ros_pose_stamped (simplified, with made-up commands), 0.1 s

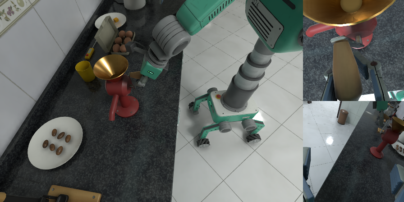R 465 -110 260, 8 95 -30, 99 -3 16, 116. L 652 290 200, 50 -11 -86, -21 -98 0, 0. Camera 596 669 638, 3 -56 -83, -99 6 -8
right_pose: {position: {x: 0.4648, y: -0.1097, z: 0.2603}, orientation: {x: -0.544, y: -0.593, z: -0.468, w: 0.365}}
right_gripper: {position: 0.1160}
left_pose: {position: {x: 0.6516, y: 0.2895, z: 0.2003}, orientation: {x: 0.959, y: -0.102, z: 0.263, w: 0.029}}
left_gripper: {position: 0.0000}

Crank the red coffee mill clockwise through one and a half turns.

right_pose: {position: {x: 0.4650, y: -0.1112, z: 0.2601}, orientation: {x: -0.544, y: -0.593, z: -0.468, w: 0.365}}
left_pose: {position: {x: 0.6483, y: 0.2727, z: 0.1968}, orientation: {x: 0.959, y: -0.104, z: 0.261, w: 0.029}}
